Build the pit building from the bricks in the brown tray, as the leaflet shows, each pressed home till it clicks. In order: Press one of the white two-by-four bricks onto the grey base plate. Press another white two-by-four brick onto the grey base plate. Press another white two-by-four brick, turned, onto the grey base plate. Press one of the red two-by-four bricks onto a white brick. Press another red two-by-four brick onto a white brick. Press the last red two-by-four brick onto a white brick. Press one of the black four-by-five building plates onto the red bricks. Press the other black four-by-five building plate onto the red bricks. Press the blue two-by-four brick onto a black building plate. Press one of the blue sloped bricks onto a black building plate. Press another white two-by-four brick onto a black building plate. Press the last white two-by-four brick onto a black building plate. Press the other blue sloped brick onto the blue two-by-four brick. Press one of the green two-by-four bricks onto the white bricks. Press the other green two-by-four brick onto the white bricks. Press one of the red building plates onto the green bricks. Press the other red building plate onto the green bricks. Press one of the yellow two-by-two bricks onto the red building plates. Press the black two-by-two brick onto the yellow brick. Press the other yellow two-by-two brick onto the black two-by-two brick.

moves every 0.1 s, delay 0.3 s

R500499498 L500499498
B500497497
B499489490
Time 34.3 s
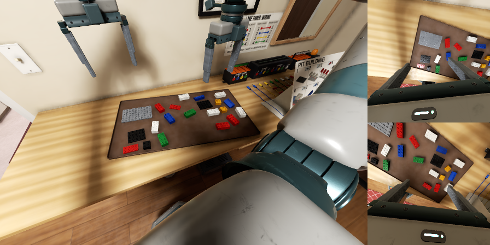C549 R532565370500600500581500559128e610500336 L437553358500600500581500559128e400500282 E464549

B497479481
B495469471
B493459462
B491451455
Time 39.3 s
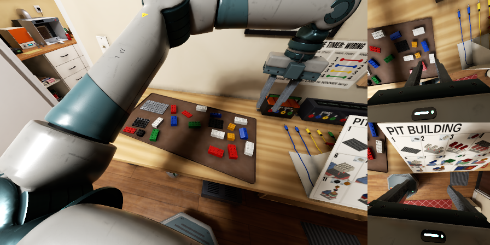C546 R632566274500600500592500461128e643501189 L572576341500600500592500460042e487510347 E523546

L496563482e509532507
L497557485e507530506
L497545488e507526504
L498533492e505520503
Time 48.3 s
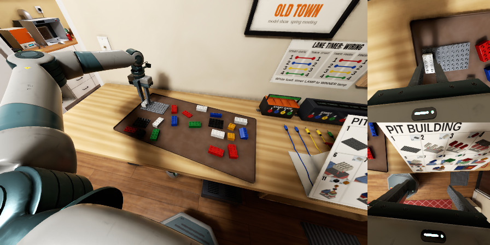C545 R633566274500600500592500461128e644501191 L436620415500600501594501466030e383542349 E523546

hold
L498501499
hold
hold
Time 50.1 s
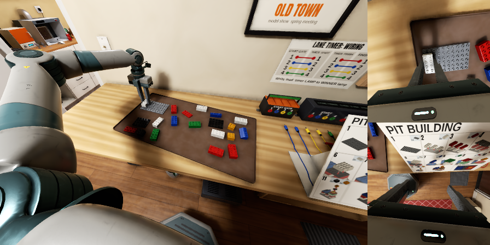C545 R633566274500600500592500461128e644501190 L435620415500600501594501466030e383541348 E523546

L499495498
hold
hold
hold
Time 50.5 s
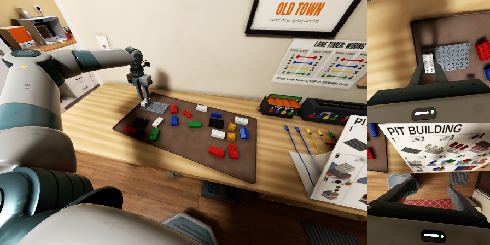C546 R632565274500600500592500461128e644501189 L435619414500600500594500466030e383541347 E523546

hold
hold
L499499499
hold
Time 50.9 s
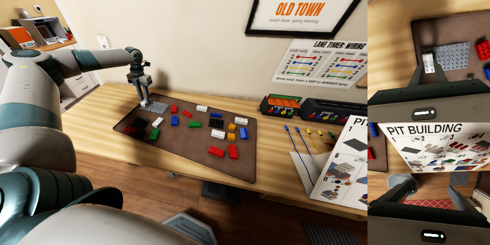C546 R632566274500600500592500461128e644501189 L435619414500600500594500466030e383541347 E523546

hold
L500501499
L500502499
L500503499
L500504499
L500506499
L500508499
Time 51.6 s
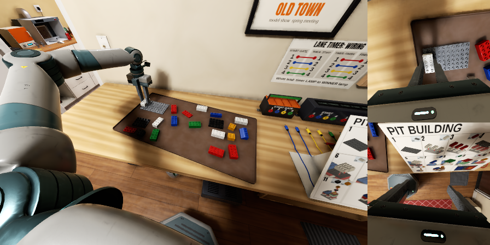C546 R632566274500600500592500461128e644501189 L435619414500600500594500466030e383541347 E523546

L500513499
L499516499
L499517499
hold
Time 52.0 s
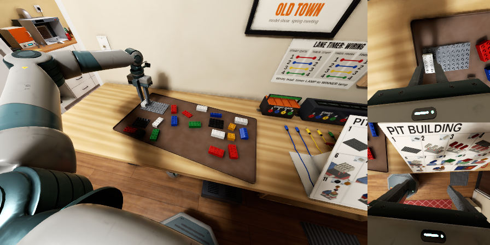C545 R632566274500600500592500461128e644501190 L435620414500600501594500466030e383542348 E523546

hold
hold
L499508499
L499503499
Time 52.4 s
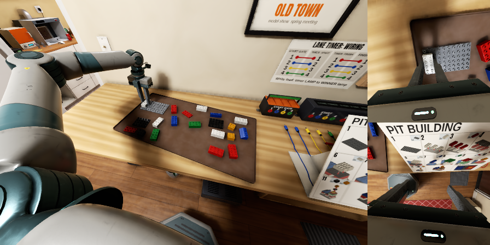C545 R633566274500600500592500461128e644501191 L435621415500600501594501466030e383542349 E523546

L499501499
L499500499499500500510
L499499499
hold
hold
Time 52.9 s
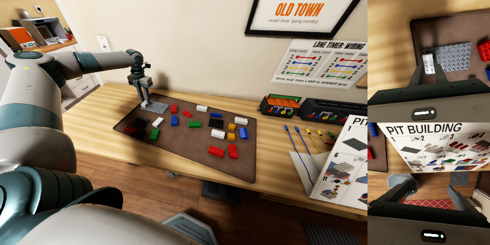C545 R633566274500600500592500461128e644501190 L435621414500600501594501466030e383542348 E523546

L499496498
L500484498e501491499
L502472496
L512467481500502500500
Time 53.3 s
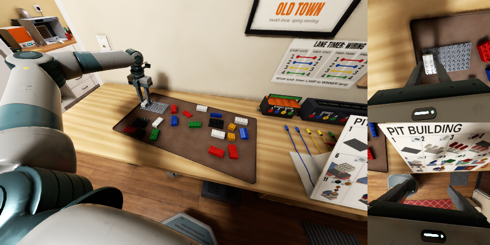C546 R632565274500600500592500461128e644501189 L435621414500600500594500466040e383542347 E523546

L522473462500504500500
L531484445500506500500
L536494438500506500500e492494493
L538502435500507500500
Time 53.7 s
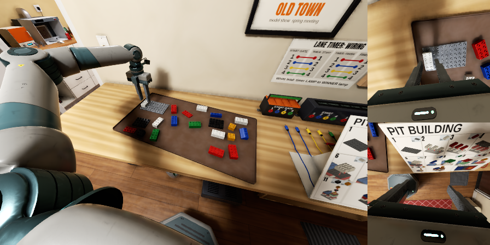C546 R632566273500600500592500461128e644501189 L437613411500600500594500465040e381538346 E523546

L538507435499507499500
L536511438499506499500
L533513443499505499500
L526515455499504500500
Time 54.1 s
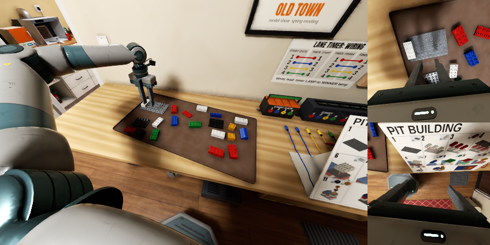C546 R632566274500600500592500461128e644501189 L447611394499600501591501459040e379537344 E523546

L518515469499503500500
L510511482
L504506491499501499500
hold
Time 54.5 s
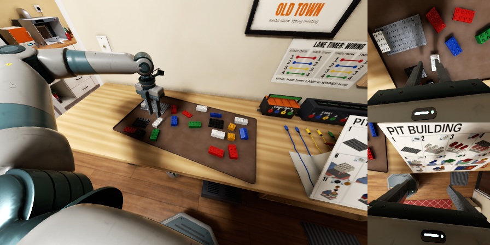C546 R633566274500600500592500461128e644501189 L458615376499600501589501454040e380537345 E523546

hold
hold
hold
L500501500500500500503
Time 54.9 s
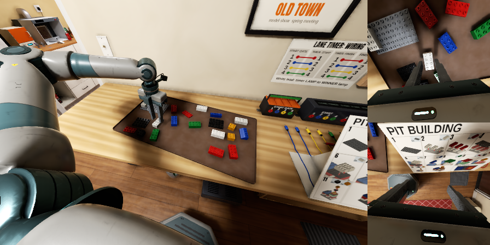C546 R632566274500600500592500461128e644501189 L461618371500600500588500452040e381538346 E523546

L500503500e504497502
L499508500
L499512499
L499513499
